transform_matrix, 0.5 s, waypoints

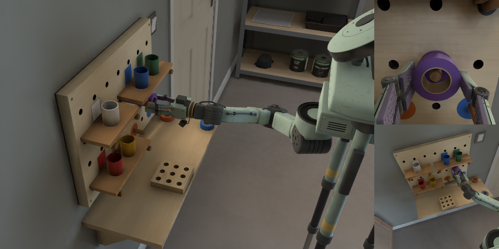R 830 -38 235, 100 -1 0, -1 -100 0, 64. Base. Camera 311 1156 1100, 24 -76 -60, -95 -31 2
matrix: -0.002 -0.007 1.000 0.830 -0.004 -1.000 -0.007 -0.038 1.000 -0.004 0.002 0.235; gripper: 0.064
base: 0.000 0.000 0.000

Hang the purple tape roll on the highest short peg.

matrix: -0.003 0.001 1.000 0.850 -0.004 -1.000 0.001 -0.039 1.000 -0.004 0.003 0.229; gripper: 0.054
